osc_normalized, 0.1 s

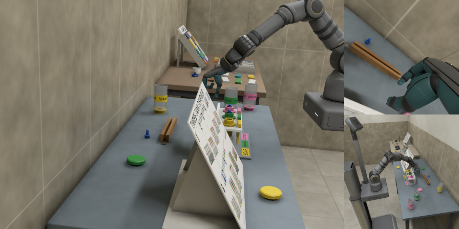R 588 146 162, 0 0 -100, 94 -35 0, 17, tips 13 19 105, 13 60 105, 6 37 62. Base. Camera 683 1686 539, 3 -96 -29, -100 -5 6

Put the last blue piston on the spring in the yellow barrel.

[-0.011, -0.006, 0.007, 0.000, 0.000, 0.000, 0.59, 0.000, 0.000, 0.000, 0.000, 0.000, 0.000, 0.000, 0.000, 0.000, 0.044, 0.025, 0.000]
